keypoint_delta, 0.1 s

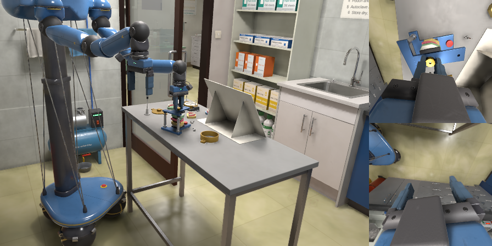R -165 304 1212, 0 100 0, 76 0 -65, 94. L -14 510 1664, 0 100 0, 86 0 50, 25. Base. Camera 648, 1 34 94, 100 -4 0

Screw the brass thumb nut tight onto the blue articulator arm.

R501501500 L500503501482501479519501520 B500500500
